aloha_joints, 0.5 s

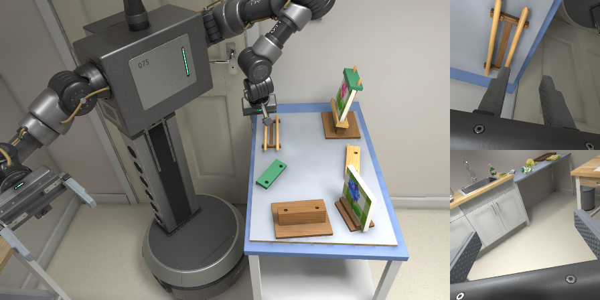R joints 1 67 46 137 -64 -21 -69, 487 -472 459, 98 12 -14, 11 -99 -6, 110. L joints 114 14 -128 138 -60 18 -20, 294 231 176, -30 30 -90, -69 -72 -1, 36. Torso joints 748. Camera 954 -467 894, -59 46 -66, 69 71 -11
[1.991, 0.237, -2.241, 2.411, -1.051, 0.308, -0.352, 0.33, 0.011, 1.171, 0.809, 2.392, -1.117, -0.373, -1.202, 1.00, 0.748]

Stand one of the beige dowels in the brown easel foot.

[1.665, 0.241, -2.376, 2.306, -1.243, 0.206, -0.505, 0.33, 0.009, 1.162, 0.811, 2.393, -1.117, -0.375, -1.210, 1.00, 0.751]
